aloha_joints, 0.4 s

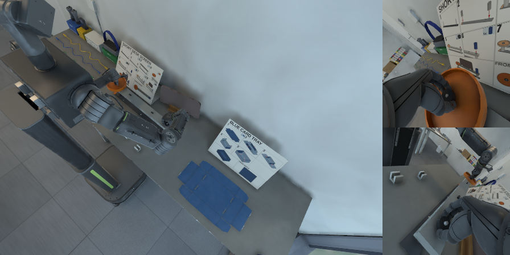R joints 28 49 -58 76 99 -59 -95, 404 -254 135, 0 0 -100, -13 99 0, 22, tips 12 21 104, 20 55 105, 5 56 105, -8 34 54, -18 33 49. L joints -5 -5 -4 96 -40 -80 74, 412 245 140, 0 -1 -100, -38 -93 1, 21, tips 13 -22 104, 20 -56 105, 5 -57 104, -8 -34 53, -18 -33 48. Torso joints 938. Base. Camera -65 -666 1251, 44 21 -87, 62 -78 12
[-0.092, -0.081, -0.073, 1.679, -0.698, -1.394, 1.295, 0.27, 0.013, -0.022, 0.104, 0.020, -0.056, 0.105, 0.005, -0.057, 0.104, -0.008, -0.034, 0.053, -0.018, -0.033, 0.048, 0.484, 0.852, -1.015, 1.319, 1.732, -1.037, -1.662, 0.28, 0.012, 0.021, 0.104, 0.020, 0.055, 0.105, 0.005, 0.056, 0.105, -0.008, 0.034, 0.054, -0.018, 0.033, 0.049, 0.938, 0.000, 0.000, 0.000]

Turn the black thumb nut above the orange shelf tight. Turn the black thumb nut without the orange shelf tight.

[-0.206, 0.359, -0.258, 1.826, -0.154, -1.032, 0.795, 0.07, 0.018, -0.060, 0.084, 0.017, -0.035, 0.097, 0.005, -0.038, 0.096, -0.008, -0.034, 0.050, -0.017, -0.033, 0.045, 0.248, 0.984, -0.942, 1.624, 1.223, -0.477, -0.529, 0.06, 0.017, 0.060, 0.085, 0.017, 0.033, 0.096, 0.005, 0.035, 0.095, -0.008, 0.034, 0.051, -0.017, 0.033, 0.046, 0.938, 0.000, 0.000, 0.000]
